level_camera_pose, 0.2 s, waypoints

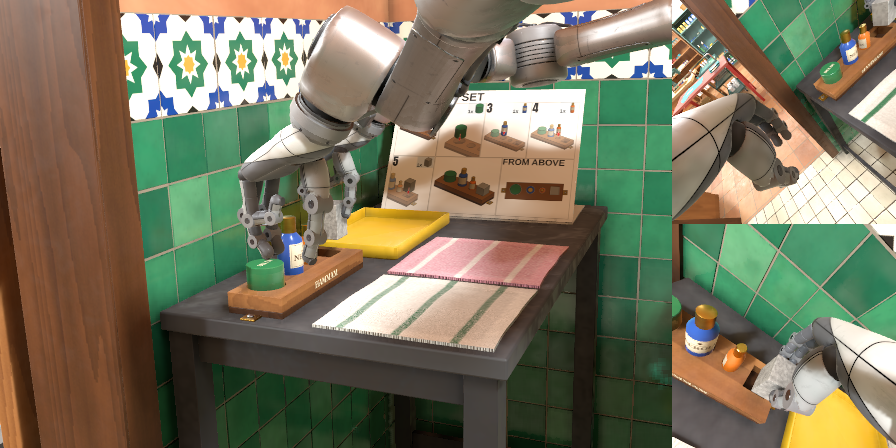R -21 260 1270, 1 100 0, -90 1 43, 36, tips 14 24 134, 26 76 135, 7 76 135, -11 46 60. L -59 210 828, 0 100 0, 79 0 -61, 40, tips 14 -23 134, 26 -79 135, 6 -78 135, -11 -43 71. Base. Camera 1186, -1 22 98, 100 4 0
R495565567501600500410501543036t500500500i500500500m500500500r500500500 L485553457500600500579500439040t500500500i500500500m500500500r500500500 B500500500

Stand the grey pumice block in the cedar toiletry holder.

R492569566500600500409500542022t502526493i498488497m499488496r500499501 L485552457500600500579500439040i500500501 B500499500
